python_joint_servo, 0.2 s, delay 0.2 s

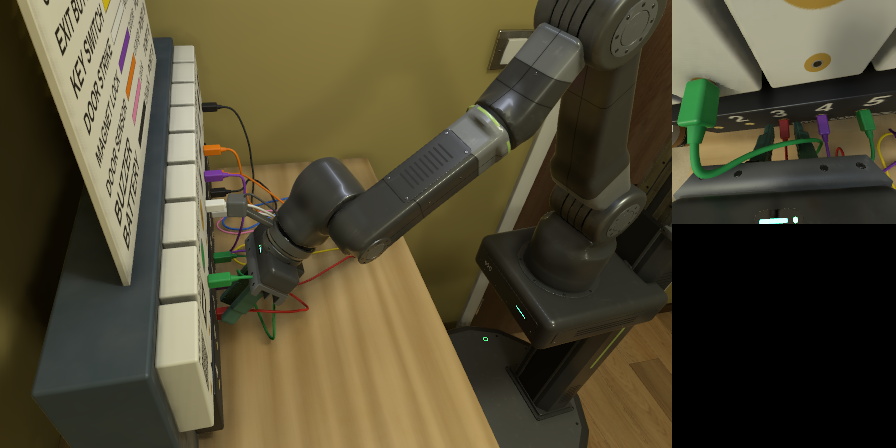R joints -12 40 80 -13 21 29, 735 57 88, 63 5 -78, -8 -99 -12, 28. Torso joints 475. Camera 746 486 643, -26 -69 -68, -95 29 7
arm.servo_j([-0.206, 0.701, 1.403, -0.229, 0.368, 0.513])
arm.gripper.move(0.028)
torso.move(0.475)

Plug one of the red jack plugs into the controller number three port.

arm.servo_j([-0.211, 0.667, 1.454, -0.265, 0.343, 0.551])
